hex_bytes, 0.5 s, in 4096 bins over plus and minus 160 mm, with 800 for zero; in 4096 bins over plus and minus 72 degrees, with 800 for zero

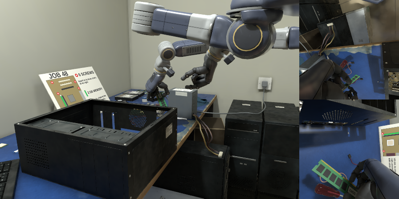R 47 259 1076, 37 82 44, -90 43 -3, 14, tips 17 26 107, 18 66 108, 6 44 66, -10 42 59, -22 40 53. L 142 155 916, -90 39 19, -43 -81 -40, 16, tips 15 -25 124, 15 -69 126, 6 -43 75, -10 -40 66, -21 -39 59. Base. Camera 411, 0 24 97, 100 2 0

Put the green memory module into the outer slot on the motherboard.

7ED7968187CB8DD990FFF80080080080080080080080080080080080080080080072C5A3A467BF627978D3B800800800800800800800800800800800800800800800800800800
